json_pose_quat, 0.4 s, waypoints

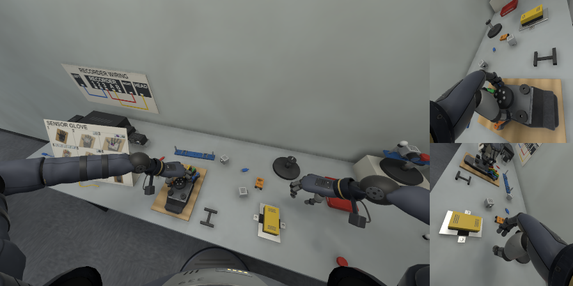R 340 -329 143, 0 0 -100, 64 77 -1, 30, tips 15 24 125, 24 70 125, 7 70 125, -10 40 66, -21 39 60. L 431 157 86, -1 1 -100, -37 93 1, 62, tips 15 -8 124, 24 -85 125, 7 -85 126, -10 -40 66, -21 -39 59. Base. Head 0 48. Camera 130 -1 689, 67 0 -74, 0 -100 0
{"right": {"position": [0.340, -0.329, 0.143], "rotation": [0.001, -0.343, -0.939, 0.003], "gripper": 0.030, "thumb": [0.015, 0.024, 0.125], "index": [0.024, 0.070, 0.125], "middle": [0.007, 0.070, 0.125], "ring": [-0.010, 0.040, 0.066], "little": [-0.021, 0.039, 0.060]}, "left": {"position": [0.431, 0.157, 0.086], "rotation": [0.002, 0.187, -0.982, -0.003], "gripper": 0.062, "thumb": [0.015, -0.008, 0.124], "index": [0.024, -0.085, 0.125], "middle": [0.007, -0.085, 0.126], "ring": [-0.010, -0.040, 0.066], "little": [-0.021, -0.039, 0.059]}, "base": [0.000, 0.000, 0.000], "head": [0.000, 0.836]}

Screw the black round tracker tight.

{"right": {"position": [0.341, -0.328, 0.143], "rotation": [0.000, -0.345, -0.938, -0.001], "index": [0.024, 0.069, 0.125], "ring": [-0.010, 0.040, 0.065], "little": [-0.022, 0.040, 0.059]}, "left": {"position": [0.430, 0.158, 0.086], "rotation": [0.001, 0.445, -0.895, -0.004], "thumb": [0.015, -0.009, 0.124]}, "head": [-0.006, 0.826]}
